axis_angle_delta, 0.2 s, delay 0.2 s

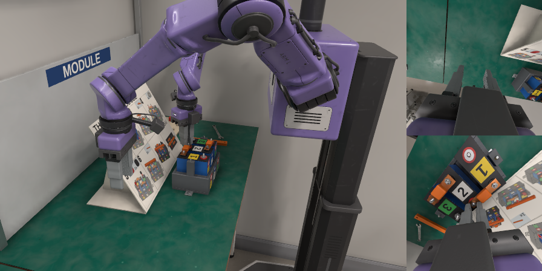R 386 -27 934, 0 0 -100, 63 77 0, 13. L 466 337 1013, 0 0 -100, -3 -100 0, 46. Base. Camera 195 943 1435, 12 -89 -44, -99 -15 3

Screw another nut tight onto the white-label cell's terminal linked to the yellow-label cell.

right position: -0.2 -0.2 0.0; rotation: 0.00 0.00 -1.00 17.5; gripper: 0.0
left position: 0.0 0.0 0.0
base: 0.0 0.0 0.0
